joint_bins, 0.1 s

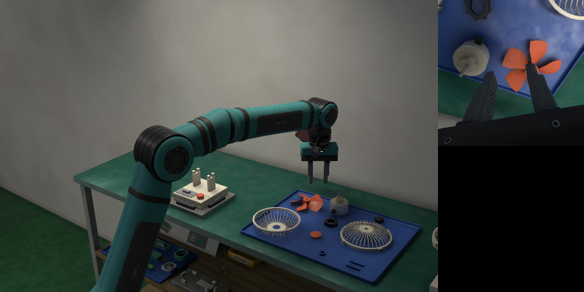R joints 2 21 76 1 82 -49, 865 -22 124, 0 1 -100, -73 69 1, 36. Camera -291 -1006 863, 57 73 -38, 78 -63 -5

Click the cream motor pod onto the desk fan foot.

130 132 123 128 129 125 82
